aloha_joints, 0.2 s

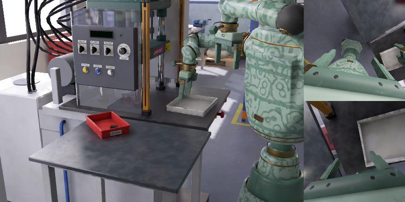R joints 89 75 -88 137 113 -109 -33, 351 -312 971, 9 -8 -99, -76 -65 -2, 90. L joints 130 15 -89 105 -93 111 -125, 347 6 1188, 0 0 -100, 0 -100 0, 110. Torso joints 327. Camera 1129 1093 1471, -37 -87 -32, -92 39 0
[2.277, 0.262, -1.550, 1.830, -1.616, 1.937, -2.190, 1.00, 1.557, 1.316, -1.530, 2.398, 1.970, -1.895, -0.584, 0.82, 0.327]

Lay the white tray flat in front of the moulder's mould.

done
